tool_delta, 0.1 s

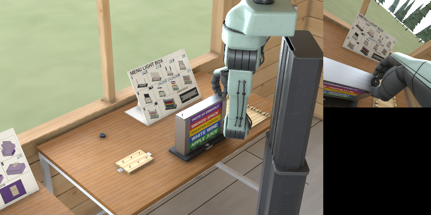R 281 1101 1954, 1 100 -1, -45 1 89, 34, tips 19 29 148, 31 82 149, 8 83 149, -13 48 79. Base. Camera 1344, 0 52 85, 100 1 0

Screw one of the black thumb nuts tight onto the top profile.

R500500499499501470499t500500500i500500500m500500500r500501499 B500500500
